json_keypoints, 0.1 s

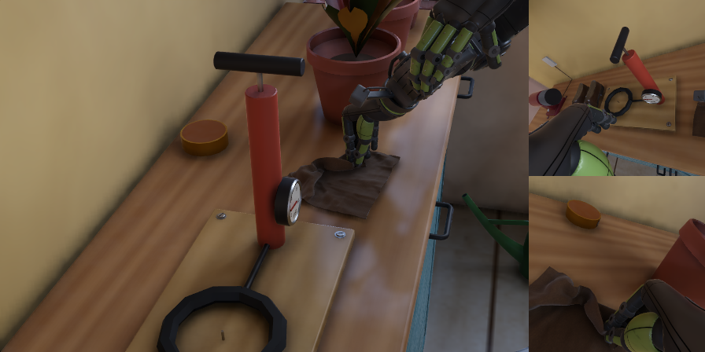R 425 -345 23, 14 3 -99, 18 -98 0, 0, tips 15 40 126, 23 50 125, 3 48 126, -13 47 122, -28 49 109. L 418 -85 305, 0 0 -100, -100 0 0, 96, tips 15 12 123, 21 -106 124, 4 -106 125, -13 -107 122, -28 -104 102. Camera 910 589 700, -26 -79 -56, -93 35 -6
{"right": {"points": [408.9, -348.5, 142.1, 423.7, -335.6, 23.3, 427.2, -355.3, 23.3], "thumb": [14.8, 40.0, 126.0], "index": [22.5, 49.8, 125.5], "middle": [2.9, 48.4, 126.2], "ring": [-12.7, 47.2, 121.7], "little": [-27.8, 48.7, 109.3]}, "left": {"points": [418.4, -85.2, 425.3, 360.2, -84.9, 305.4, 476.2, -85.0, 305.2], "thumb": [15.0, 12.0, 123.1], "index": [21.1, -105.6, 124.2], "middle": [4.0, -106.2, 125.3], "ring": [-12.6, -106.9, 121.5], "little": [-28.2, -104.4, 102.2]}}

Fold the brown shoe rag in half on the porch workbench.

{"right": {"points": [410.9, -349.9, 147.9, 424.5, -338.7, 28.8, 428.6, -358.3, 29.1], "thumb": [17.0, 67.1, 115.4], "index": [19.7, 36.4, 119.9], "middle": [4.4, 41.3, 122.5], "ring": [-12.7, 47.9, 121.7], "little": [-27.7, 49.5, 109.3]}, "left": {"points": [418.6, -85.3, 425.3, 360.4, -84.9, 305.4, 476.4, -85.0, 305.1]}}
